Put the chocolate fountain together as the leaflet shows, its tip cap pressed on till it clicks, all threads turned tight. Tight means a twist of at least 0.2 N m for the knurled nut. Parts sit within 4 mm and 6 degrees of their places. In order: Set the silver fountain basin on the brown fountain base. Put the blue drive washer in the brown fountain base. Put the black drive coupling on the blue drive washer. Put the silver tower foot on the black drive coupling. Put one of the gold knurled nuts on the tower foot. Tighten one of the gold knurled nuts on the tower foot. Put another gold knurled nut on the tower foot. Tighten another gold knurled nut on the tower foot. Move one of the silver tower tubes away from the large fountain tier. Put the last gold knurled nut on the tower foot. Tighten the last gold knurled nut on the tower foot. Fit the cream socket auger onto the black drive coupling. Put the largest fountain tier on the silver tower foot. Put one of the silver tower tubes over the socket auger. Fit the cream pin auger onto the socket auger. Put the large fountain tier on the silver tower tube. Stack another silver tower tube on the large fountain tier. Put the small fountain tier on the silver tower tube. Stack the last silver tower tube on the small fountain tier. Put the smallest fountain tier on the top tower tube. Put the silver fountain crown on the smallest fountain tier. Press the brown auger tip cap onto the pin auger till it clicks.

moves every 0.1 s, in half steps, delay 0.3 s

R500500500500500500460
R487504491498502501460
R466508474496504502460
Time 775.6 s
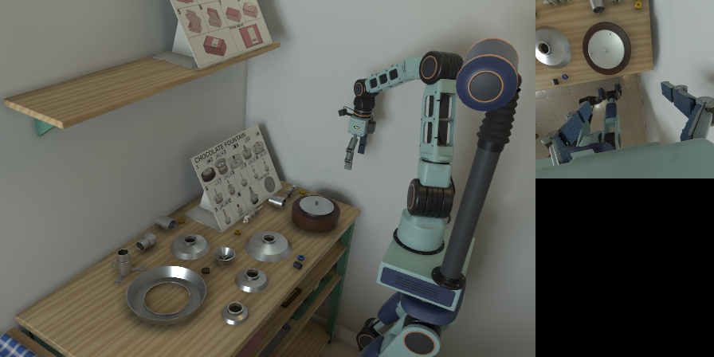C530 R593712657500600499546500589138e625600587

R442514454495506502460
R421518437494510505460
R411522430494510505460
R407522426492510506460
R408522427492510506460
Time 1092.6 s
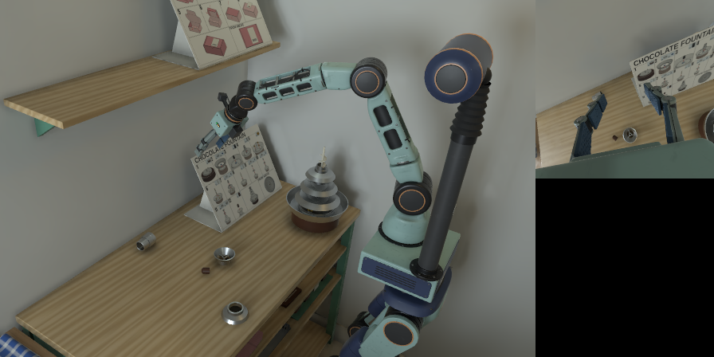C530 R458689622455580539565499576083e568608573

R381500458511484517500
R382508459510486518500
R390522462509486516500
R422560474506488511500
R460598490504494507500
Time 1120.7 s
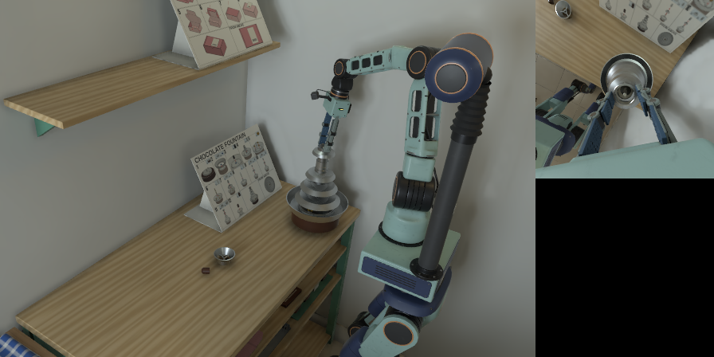C530 R565697660486599497479500598048e617599591

R498502501498500501500
R498506501
R501510502498500501500
R500510500
R500510500
R500508500
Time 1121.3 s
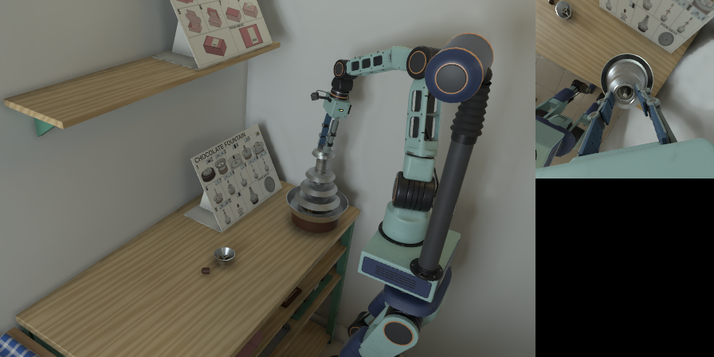C530 R564698660485599497479500598048e617599592

R500510500
R500510500
R500510500
R500510500
R500510500
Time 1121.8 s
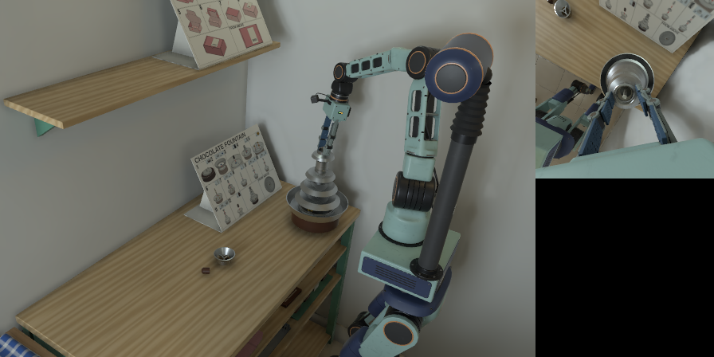C530 R564701660485599496479501598048e617599593

R500510500
R500510500
R500508500
R500508500
R500510500
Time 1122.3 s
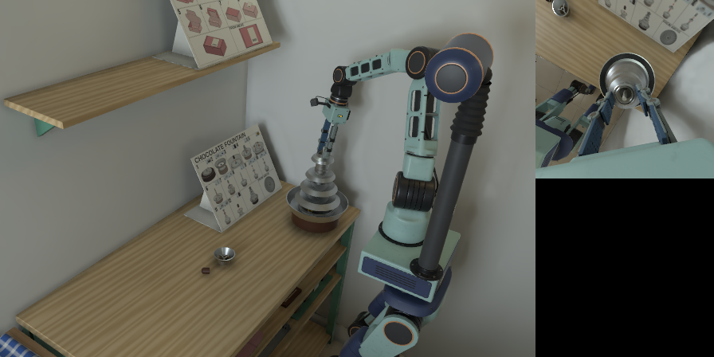C530 R564704660485599496479501598048e618600595

R500510500
R500510500
R502510499
R502510499
hold
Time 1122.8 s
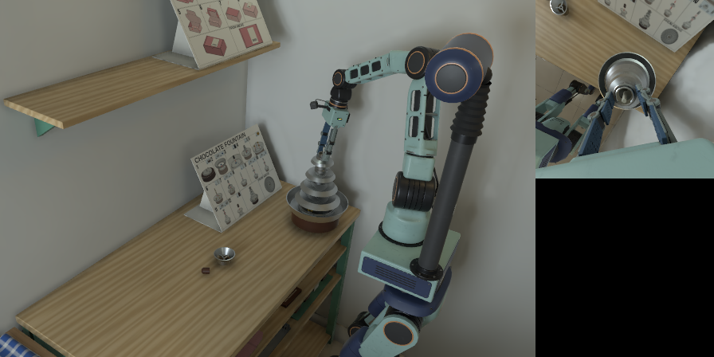C530 R564706660485599496479500598048e618600595

R500506500
R500500500
hold
hold
hold
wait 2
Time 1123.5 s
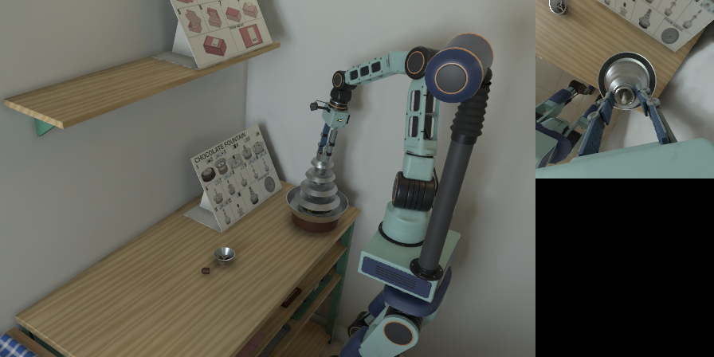C530 R564707660485599496479500598048e618600596

R500500500500500500526
hold
hold
hold
hold
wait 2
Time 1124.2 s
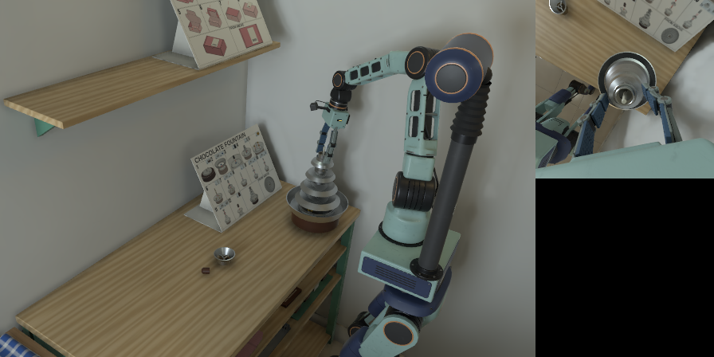C530 R564707660485599496479500598074e618600596

hold
R476494490500500500522
R454492477
R433508457
R424530439
R415540428
R414542426
R414544426
